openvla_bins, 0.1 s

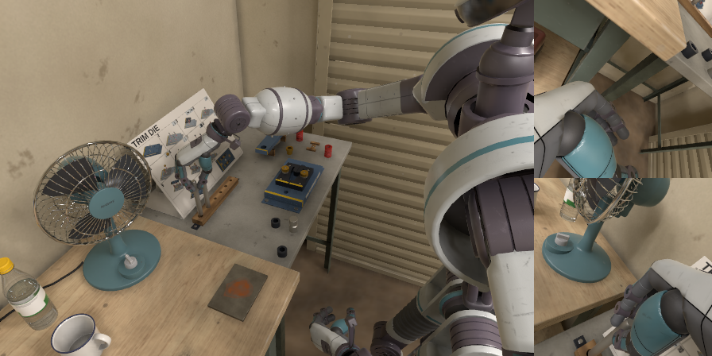R -217 19 1089, -5 79 61, -98 7 -16, 3, tips 21 46 153, 34 68 154, 8 71 154. L 199 375 993, 48 -20 85, 82 -25 -52, 40, tips 21 -27 153, 30 -88 155, 6 -88 154. Base. Camera 1695, -4 -78 -62

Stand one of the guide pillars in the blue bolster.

143 121 129 128 128 128 0 128 128 128 128 128 128 128 128 128 128 128 128 128 128 128 87 128 128 128 128 128 128 128 128 128 128 128 128
